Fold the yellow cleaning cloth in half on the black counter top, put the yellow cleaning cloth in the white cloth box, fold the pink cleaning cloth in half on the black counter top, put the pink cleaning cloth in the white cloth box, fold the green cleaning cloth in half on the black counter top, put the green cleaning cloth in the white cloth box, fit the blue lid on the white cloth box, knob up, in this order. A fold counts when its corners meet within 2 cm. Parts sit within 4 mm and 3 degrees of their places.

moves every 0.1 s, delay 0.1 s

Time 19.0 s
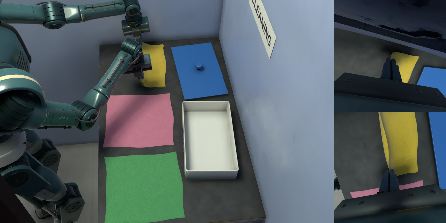C553 R471794513506596526599490513002e430755436 L470793563508599511599490513002e395732533

R478520500499500508500 L478521500499500508500
R485514500500500505522 L485514500499500505521
R493507499 L493506499
L498501500500500501500
hold
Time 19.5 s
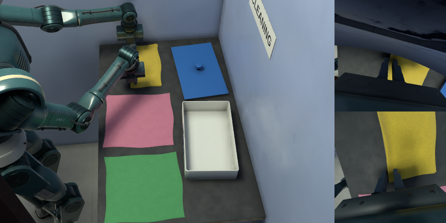C553 R463801513497597526599499513022e426758435 L461801563499600509599500512016e392736533

hold
hold
R500497501 L500497500e498499504
R499493500 L499493500e495500506
R498488500 L498488500e494501506
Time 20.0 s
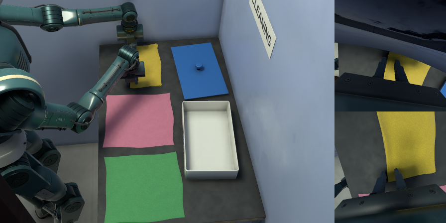C553 R463800513497597526599499513024e426758435 L461799563498600510599500512023e391735534

R498487500 L498487500
R498489501 L499489500
hold
R500498500
hold
